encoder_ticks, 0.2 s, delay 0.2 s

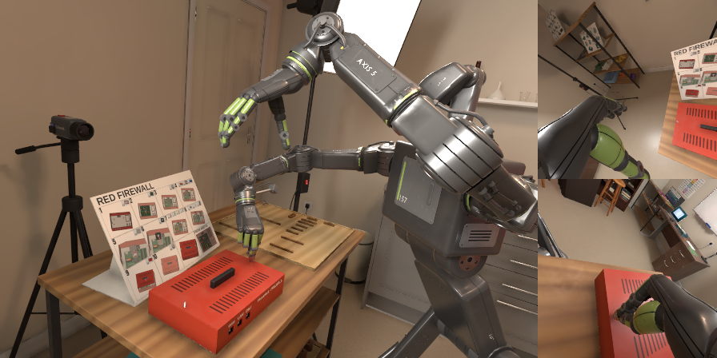R joints 77 42 -87 79 116 -66 -71, 498 -156 106, 1 0 -100, -15 99 0, 0, tips 13 42 125, 23 47 124, 6 50 124, -10 41 62, -22 40 56. L joints 110 23 -68 72 71 -99 45, 578 121 478, 0 0 -100, -100 0 0, 96, tips 15 12 123, 21 -106 124, 4 -106 125, -13 -107 122, -28 -104 102. Torso joints 442. Base. Camera 709 723 568, -25 -93 -25, -97 23 11
2925,2527,1053,2950,3372,1295,1241,0,13,42,125,23,47,124,6,50,124,-10,41,62,-22,40,56,3303,2310,1271,2868,2850,921,2555,96,15,12,123,21,-106,124,4,-106,125,-13,-107,122,-28,-104,102,442,0,0,2048

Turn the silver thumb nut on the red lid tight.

2965,2637,953,3175,3097,1579,1851,0,16,51,122,23,47,124,6,48,123,-10,42,60,-21,40,53,3305,2307,1271,2862,2850,921,2552,96,15,12,123,21,-106,124,4,-106,125,-13,-107,122,-28,-104,102,441,0,0,2048
